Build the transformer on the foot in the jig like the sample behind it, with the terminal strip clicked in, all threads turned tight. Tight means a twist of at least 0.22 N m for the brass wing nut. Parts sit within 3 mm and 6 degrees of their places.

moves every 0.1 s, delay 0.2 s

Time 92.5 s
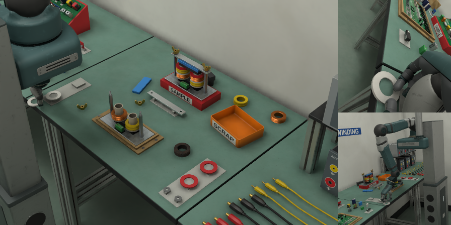C538 R383782622503600501463500593010t517529606i518565608m507544574e388644619

R500500499
R498500496500499500500
R496501492500498500500
R496503493500498500500
R498505496
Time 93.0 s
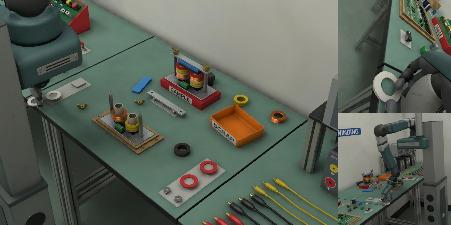C538 R382782620503600501462500592011t517529606i518566608m507544574e386644619

R499506499
R499506500
R500504500
hold
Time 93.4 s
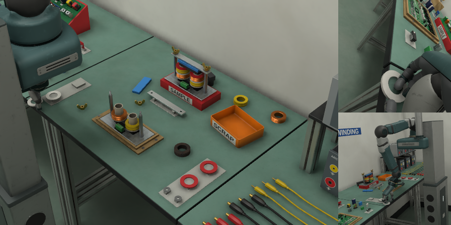C538 R381784619502600501461500592011t517529606i517565607m507544574e386647618

hold
Rt500505500i500496500
hold
hold
Ri500496500
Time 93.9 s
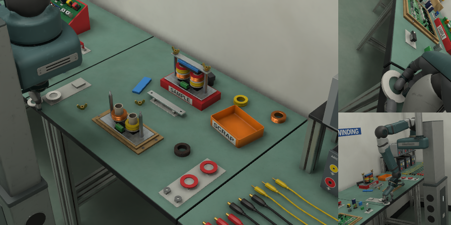C538 R381784620502600502461499592009t517531606i518565607m507544574e386647618

Ri500496501
Rt500496500
Ri500496501
Ri500495500
